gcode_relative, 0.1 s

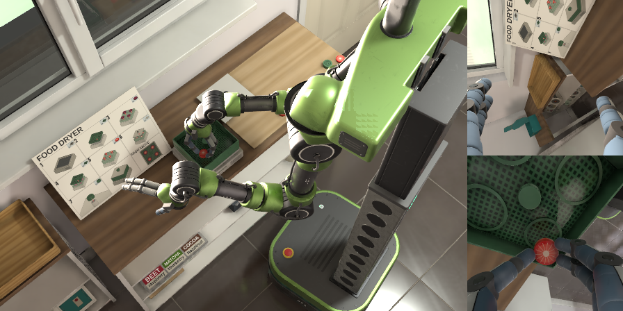R 500 193 144, -18 16 -97, -91 -40 10, 24, tips 0 -21 145, 12 20 147, -12 20 146. L 467 488 320, 78 32 -54, -54 -9 -83, 126, tips 0 75 145, 12 -74 147, -12 -74 147. Camera -195 824 1763, 32 -37 -87, -80 -59 -5

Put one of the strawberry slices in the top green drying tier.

T1 G91 G1 X-0.3 Y-0.4 Z-7.7 A0.0 B0.0 C0.0 S9.2
